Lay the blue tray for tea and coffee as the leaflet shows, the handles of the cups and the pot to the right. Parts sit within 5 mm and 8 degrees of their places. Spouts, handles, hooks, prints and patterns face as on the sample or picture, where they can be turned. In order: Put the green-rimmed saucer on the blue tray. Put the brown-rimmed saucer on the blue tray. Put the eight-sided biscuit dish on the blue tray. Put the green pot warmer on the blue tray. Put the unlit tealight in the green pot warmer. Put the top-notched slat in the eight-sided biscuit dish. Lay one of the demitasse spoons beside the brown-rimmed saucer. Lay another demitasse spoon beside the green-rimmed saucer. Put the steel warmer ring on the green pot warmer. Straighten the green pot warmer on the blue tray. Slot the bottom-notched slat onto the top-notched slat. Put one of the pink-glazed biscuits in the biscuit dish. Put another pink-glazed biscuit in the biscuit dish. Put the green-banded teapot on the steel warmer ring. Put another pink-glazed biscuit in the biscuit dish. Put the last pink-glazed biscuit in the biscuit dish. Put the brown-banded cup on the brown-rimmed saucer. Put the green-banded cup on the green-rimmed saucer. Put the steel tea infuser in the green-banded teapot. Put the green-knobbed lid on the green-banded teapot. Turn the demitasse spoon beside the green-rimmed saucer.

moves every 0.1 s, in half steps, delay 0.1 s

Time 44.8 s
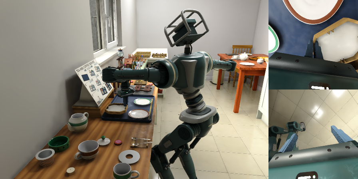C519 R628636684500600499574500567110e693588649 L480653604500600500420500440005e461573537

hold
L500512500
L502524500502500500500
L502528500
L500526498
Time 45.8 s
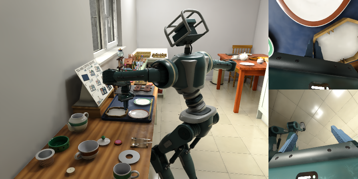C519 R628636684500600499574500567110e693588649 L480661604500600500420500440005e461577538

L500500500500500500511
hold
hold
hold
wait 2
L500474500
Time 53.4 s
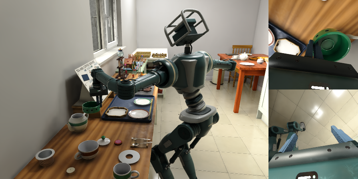C519 R628636684500600499574500567110e693587649 L443627544499600499403499474005e487578483

L564494592500528498500
L559494595502528498500
L557496595502528500500
Re500502500 L553504595500528500500e450474571
L549510596500528500500e450470581
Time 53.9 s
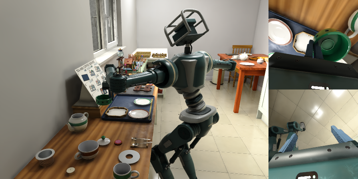C519 R628636684500600499574500567110e693587649 L459626569499600500400499500005e476573494

L545518598500528500500e453470591
L543528596500526500500
L539532597502526500500
L537534599502526500500
L533534598502526500500
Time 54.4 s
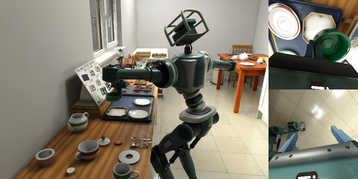C519 R628636684500600499574500567110e693588649 L471632596499600499403500525005e464567519

L531532600502526500500
L526532602502524500500e497502612
L525534601500524500500
L523534601500526500500
L521534601502526500500
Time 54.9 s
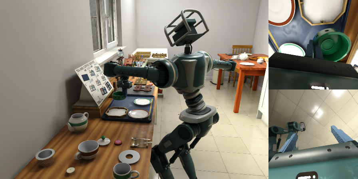C519 R628636684500600499574500567110e693588649 L478642623500600499412501547005e461568550

L515536592502522500500
L511540578502518500500
L506538553502512500500
L501530528502506502500
L499516512
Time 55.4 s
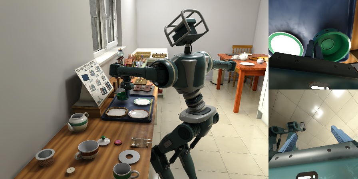C519 R628636684500600499574500567110e693588649 L482652643500600499421501561005e467575572

L498506504
L498500500
hold
L500500500
L500508498502500498500
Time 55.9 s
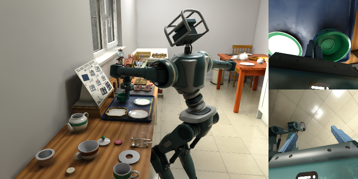C519 R628636684500600499574500567110e693588649 L482653643500600500421500562005e468576574

L502516496504500496500
L500520496
L500518498
L500516500502500500500
L500512500
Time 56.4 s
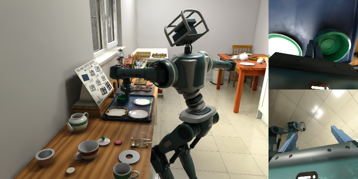C519 R628636684500600499574500567110e693588648 L482658643501600502421500562005e467578572

L500506500
L500502500
hold
hold
L500500500500500500513
hold
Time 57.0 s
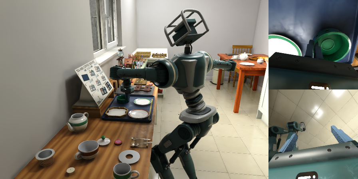C519 R628636684500600499574500567110e693588648 L482659643501600502421499562005e467579572

hold
hold
hold
hold
L500480500
L500458500
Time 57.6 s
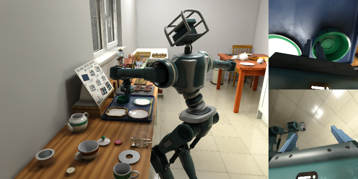C519 R628636684500600499574500567110e693588649 L482659643501600502421500562018e467579572

L502442500
L506440499e499464494
L521446496
L533460494
L541476493
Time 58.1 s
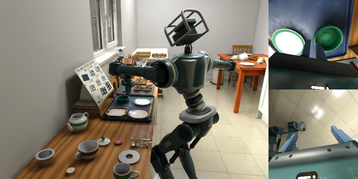C519 R628636684500600499574500567110e693588649 L485644642501600503421499562018e466572571

L543490495
L529498497
hold
hold
hold
L500500500
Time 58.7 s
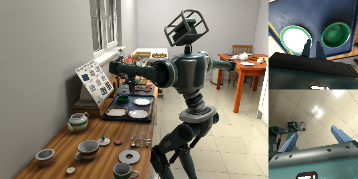C519 R628636684500600499574500567110e693588649 L492642641501600503421499562018e467570572

hold
B501501506
B503503517
B505506531
B506508542
B508510552
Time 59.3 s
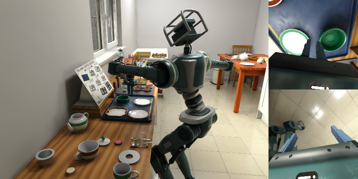C519 R623636685500600499572500569110e688588653 L489642638501600503419499559018e465570566

B509512561
B510514568
B511515574
B511515577
B511515577
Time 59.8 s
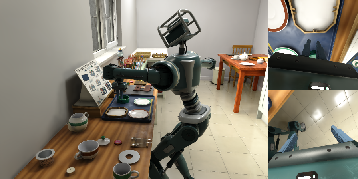C519 R585636689500600499553500585110e657588673 L466642610500600503407499537018e461570536

B511515576
B510515573
B510514568
B509512560
B508510551
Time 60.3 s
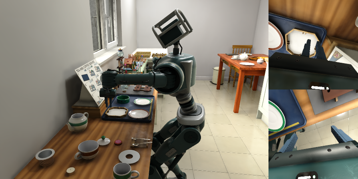C519 R542636681501600500527500596110e616588686 L450642572500600503401499510018e466570500

B506508540
B504506529
B502503517
hold
hold
